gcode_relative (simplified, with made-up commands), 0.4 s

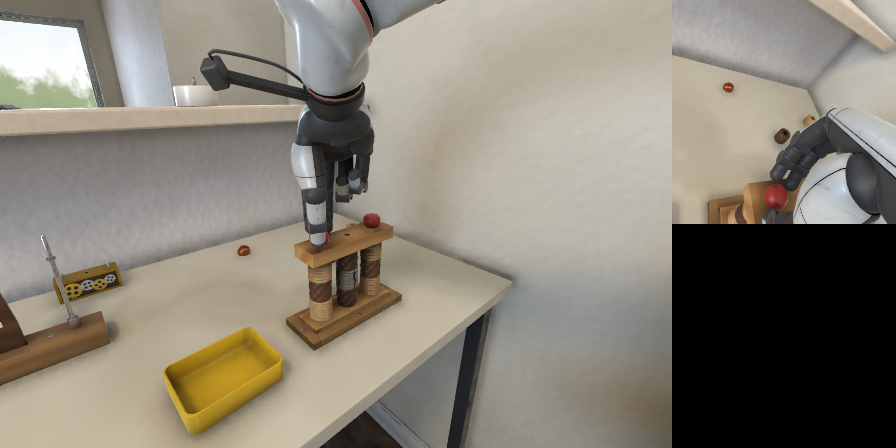R 547 7 182, 0 2 -100, 78 -62 -1, 33, tips 22 39 177, 34 94 178, 8 94 178, -14 57 94, -30 55 85. Base. Camera 186 276 360, 72 -60 -36, -65 -76 -1

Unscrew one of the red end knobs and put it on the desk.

G91 G1 X0.9 Y-0.6 Z-0.2 A0.0 B0.1 C-44.3 S33.2
